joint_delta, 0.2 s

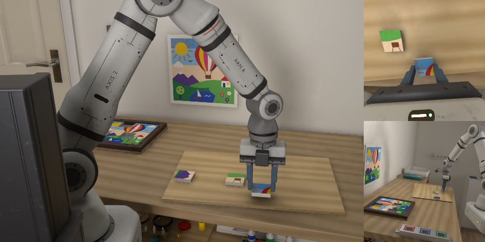R joints 66 27 116 0 37 -58, 253 -427 43, 1 0 -100, -14 -99 0, 47. Torso joints 428. Base. Camera -669 -313 561, 94 9 -34, 8 -100 -4

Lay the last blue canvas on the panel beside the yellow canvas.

R479485507500509521490
